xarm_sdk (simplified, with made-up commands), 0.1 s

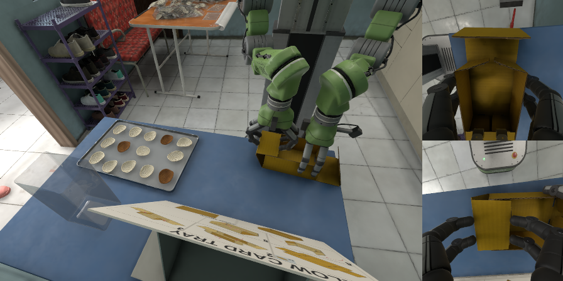R 434 -88 61, 1 0 -100, 8 100 0, 55, tips 18 -36 131, 18 35 130, -18 36 130, -18 -36 131. L 446 31 46, 0 0 -100, 100 -8 0, 103, tips 19 57 148, 18 -62 150, -18 -63 149, -18 56 148. Base. Camera 901 -126 555, -65 -21 -73, -26 96 -5
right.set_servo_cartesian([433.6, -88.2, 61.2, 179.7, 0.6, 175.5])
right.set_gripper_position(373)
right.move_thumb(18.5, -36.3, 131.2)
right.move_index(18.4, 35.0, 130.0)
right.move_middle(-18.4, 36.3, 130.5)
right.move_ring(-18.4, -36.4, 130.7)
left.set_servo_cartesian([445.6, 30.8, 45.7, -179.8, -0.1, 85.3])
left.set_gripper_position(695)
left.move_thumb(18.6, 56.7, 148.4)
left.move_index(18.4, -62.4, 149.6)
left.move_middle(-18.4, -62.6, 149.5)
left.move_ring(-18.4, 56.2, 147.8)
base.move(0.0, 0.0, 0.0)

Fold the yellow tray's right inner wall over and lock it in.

right.set_servo_cartesian([431.8, -100.4, 81.5, 177.2, 0.4, 175.4])
right.set_gripper_position(385)
right.move_thumb(18.5, -34.3, 131.2)
right.move_index(18.4, 38.0, 132.0)
right.move_middle(-18.4, 33.3, 130.4)
right.move_ring(-18.4, -32.4, 130.7)
left.set_servo_cartesian([445.4, 30.9, 44.8, -179.9, 0.0, 85.2])
left.set_gripper_position(594)
left.move_thumb(18.6, 53.5, 148.8)
left.move_index(18.4, -52.5, 151.6)
left.move_middle(-18.4, -57.8, 150.7)
left.move_ring(-18.4, 44.4, 148.8)
